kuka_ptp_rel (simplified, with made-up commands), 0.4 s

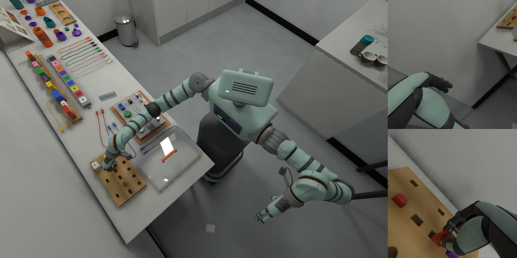R joints 65 34 -16 72 59 -95 52, 707 -247 67, 0 0 -100, 100 -3 0, 6, tips 13 28 104, 19 47 105, 5 46 106. L joints -13 93 73 128 140 -118 79, 352 371 306, 0 0 -100, -100 0 0, 81, tips 13 10 103, 18 -89 104, 3 -90 105. Torso joints 166. Base. Camera 596 174 1019, -34 -28 -90, -72 69 6

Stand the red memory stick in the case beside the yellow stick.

R: PTP_REL {A1 -11.49, A2 9.44, A3 8.08, A4 22.66, A5 13.81, A6 -15.15, A7 9.30}
R: GRIP(0.0)
L: PTP_REL {A1 0.02, A2 0.00, A3 -0.12, A4 -0.07, A5 -0.10, A6 0.08, A7 -0.12}
